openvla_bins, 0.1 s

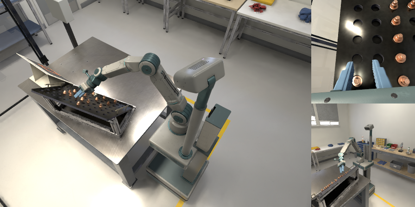R -507 -53 1247, -76 57 30, 23 -19 95, 34. Base. Camera 1284, -1 -59 -81

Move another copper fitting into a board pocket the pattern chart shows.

131 132 125 127 129 127 78 128 128 128
